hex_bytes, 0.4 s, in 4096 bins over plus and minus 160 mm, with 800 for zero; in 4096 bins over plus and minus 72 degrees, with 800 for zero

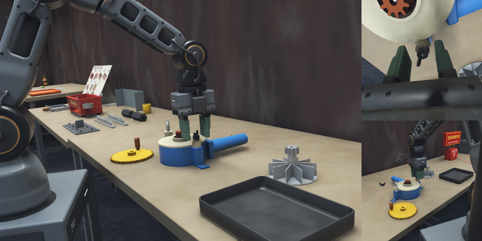R 20 194 802, 0 100 -1, 94 0 34, 40. Base. Camera 279, -2 20 98, 100 8 0

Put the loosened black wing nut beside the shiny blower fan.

7F880580A804805820FFC800800800
